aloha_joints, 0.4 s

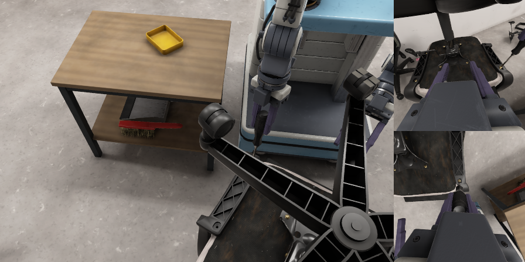R joints 12 31 126 4 15 20, 651 -258 662, 14 -1 -99, -57 -82 -7, 27. L joints -29 58 141 0 -84 0, 679 -38 650, 79 -45 -42, -49 -87 0, 50. Torso joints 494. Camera 1136 -346 1288, -58 -9 -81, -14 99 -1
[-0.509, 1.011, 2.462, -0.004, -1.475, -0.002, 0.63, 0.205, 0.542, 2.200, 0.071, 0.266, 0.345, 0.34, 0.494]

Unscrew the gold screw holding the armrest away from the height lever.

[-0.509, 1.011, 2.462, -0.004, -1.474, -0.002, 0.63, 0.186, 0.554, 2.190, 0.016, 0.270, 0.413, 0.00, 0.494]
